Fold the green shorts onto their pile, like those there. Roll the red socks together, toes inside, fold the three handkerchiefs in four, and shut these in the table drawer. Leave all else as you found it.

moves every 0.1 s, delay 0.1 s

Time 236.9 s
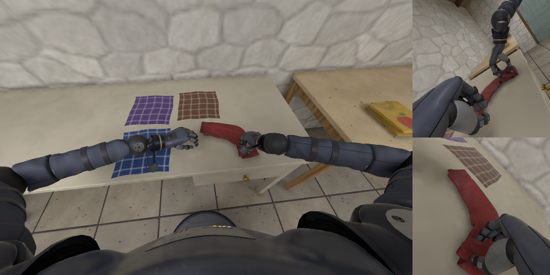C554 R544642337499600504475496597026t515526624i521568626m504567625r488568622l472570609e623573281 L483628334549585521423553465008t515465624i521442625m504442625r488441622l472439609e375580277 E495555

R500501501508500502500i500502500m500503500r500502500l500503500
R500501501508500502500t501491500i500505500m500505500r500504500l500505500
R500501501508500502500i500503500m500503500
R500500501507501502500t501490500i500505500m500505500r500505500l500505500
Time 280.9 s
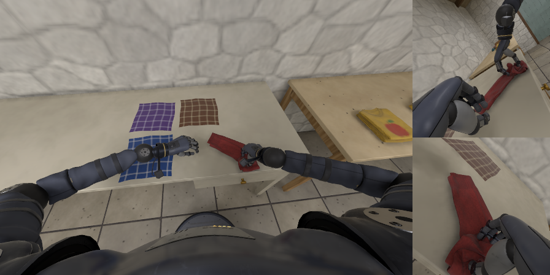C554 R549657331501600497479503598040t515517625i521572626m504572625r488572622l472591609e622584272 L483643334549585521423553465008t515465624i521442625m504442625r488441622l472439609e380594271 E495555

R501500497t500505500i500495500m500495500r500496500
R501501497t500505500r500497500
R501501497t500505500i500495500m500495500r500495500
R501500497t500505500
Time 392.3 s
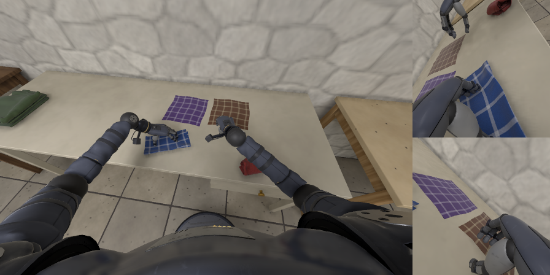C554 R516643369494594534485466593040t515519625i521574626m504574625r487574621l472577609e582620276 L440659359502600501405502468097t516512623i521396625m504393625r487393621l472396602e394603279 E495555

L481502498500484500500
L480502498500484500500m499502501
L479502498500484500500t500499500
L480502499500483500500
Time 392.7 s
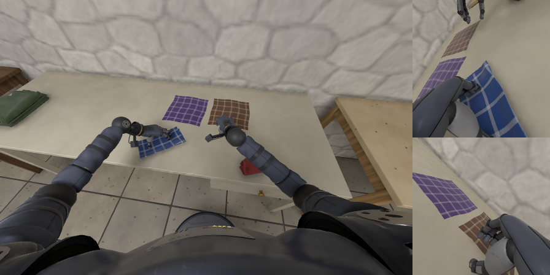C554 R516643369494594534485466593040t515519625i521574626m504574625r487574621l472577609e582620276 L432659359502600501415502447097t516512623i521396625m504393625r487393621l472396602e389603272 E495555

L480502499500483500500t500499500
L479502500500484500500t500499500
L480502501499484500500t500498500
L480502501499483500500t500498500
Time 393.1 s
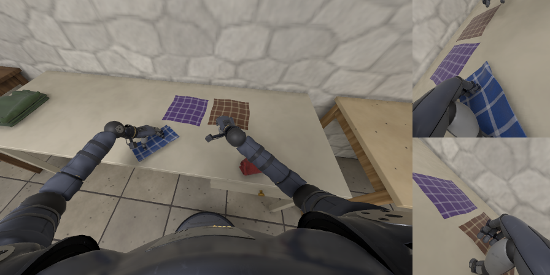C554 R516643369494594534485466593040t515519625i521574626m504574625r487574621l472577609e582620276 L424659359502600501430502428097t516510623i521396625m504394625r487393621l472396602e385603267 E495555

L481502502500484500500t499498500m500501500
L481502502500484501500
L481502502500484501500
L482502502500485500500
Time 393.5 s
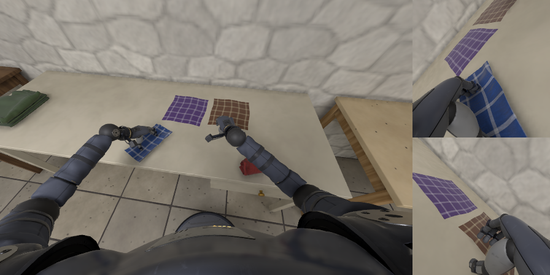C554 R516643369494594534485466593040t515519625i521574626m504574625r487574621l472577609e582620276 L416659360501600502450502414097t516508623i521396625m504394625r487393621l472396602e383603263 E495555

L483502503500486500500
L484502502500487500500
L484502502500487500500
L485502502500488500500
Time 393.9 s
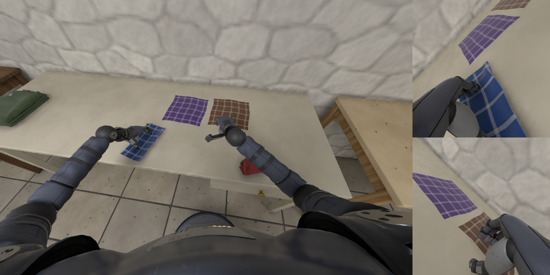C554 R516643369494594534485466593040t515519625i521574626m504574625r487574621l472577609e582620276 L409659361501600502468502405097t516509623i521396625m504394625r487393621l472396602e383603261 E495555

L486502502500489500500
L487502502499489500500
L488502501499490501500
L489502501500491501500
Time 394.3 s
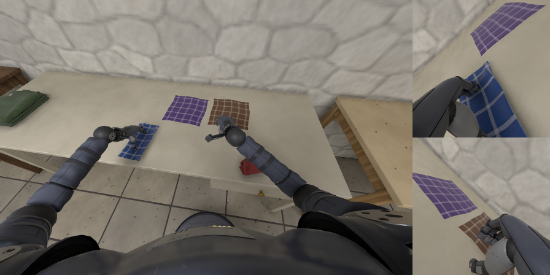C554 R516643369494594534485466593040t515519625i521574626m504574625r487574621l472577609e582620276 L404659362500600502483502402097t516508623i521396625m504394625r487393621l472396602e383604260 E495555

L493502501500494500500t499499500
hold
Lm500500501
hold
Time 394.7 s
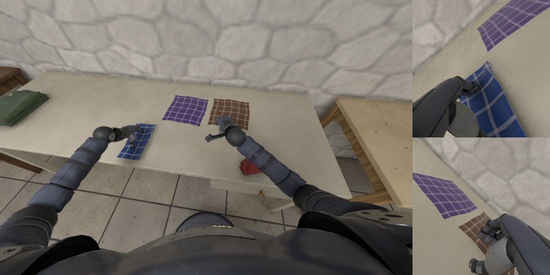C554 R516643369494594534485466593040t515519625i521574626m504574625r487574621l472577609e582620276 L402659363500600502488502401097t515508623i521396625m504394626r487393621l472396602e383605260 E495555

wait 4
Lm500500499
hold
L499501499t499497501i500501500m500502499r500502500l500501501
L499494497501500500500t499498501i499500500r500501500l500501500
L499485495503500500500t499495502i500502500m500505500r500504500l500502501
L498483490505500499500t500499502m500503501
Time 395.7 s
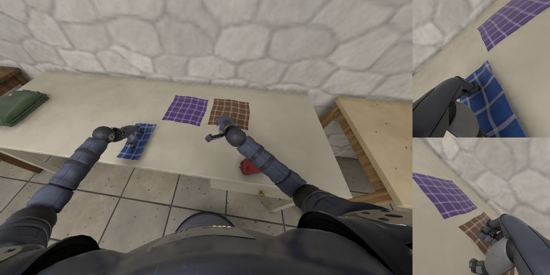C554 R516643369494594533485466593040t515519625i521574626m504574625r487574621l472577609e582620276 L402658362500600503488503401095t515506623i521398625m504396625r487395622l472397603e382604257 E495555

L497487484507501499500m500504501r500503500
L496493480507501499500i500502500r500503500l500503502
L495496479507501499500t500498500i500504500m500503500r500503500l500499500
L495497478506501499500i500502501m499500500r500504500l500503502
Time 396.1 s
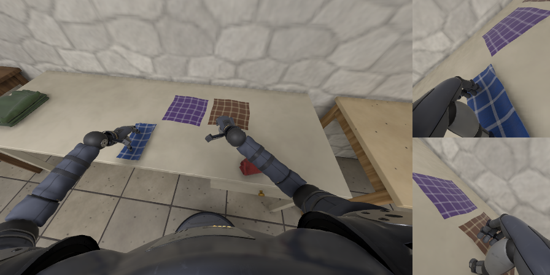C554 R516643369494594534485466593040t515519625i521574626m504574625r487574621l472577609e582620276 L401653355502599513487513402091t515506625i521400625m504400626r487399622l472399604e377601246 E495555

L496498478506501499500t500494501i500503501m500501500r500505500l500505502
L496498478506501499500t500498500i500503500m500504500l500504502
L495499478505501499500i500502500m500501500r500504500l500503502
L495500478505501499500t500502499i500499499m500501500l500503501
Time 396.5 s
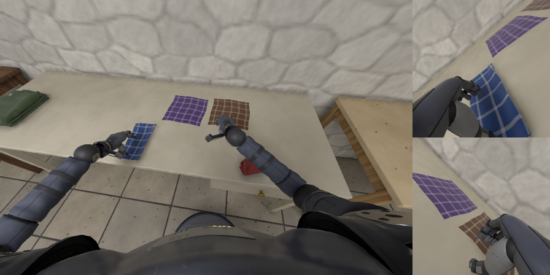C554 R516643369494594534485466593040t515519625i521574626m504574625r487574621l472577609e582620276 L399651346503597522486523404083t515501625i521405626m504403626r487405621l472403606e373596234 E495555

L495502478506501499500t500499499i500503499m500504499r500505500l501504502
L496505479505501499500t500498500m500504500l500502501
L497510481504500500500t500496500i500505500m500505500r500505500l500502501
L497514483504500500500t500496500i500506500m500505500
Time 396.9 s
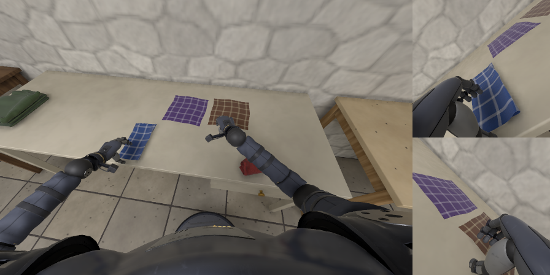C554 R516643369494594534485466593040t515519625i521574626m504574625r487574621l472577609e582620276 L397653337505595530485530406079t515500625i521408625m504407625r488410621l472408608e372594224 E495555

L497516485503500499500m500505500
L498513491502500500500t500497500m500504500
L499509497t500496500l500501500
L500508500t500497500i500502500m500501500
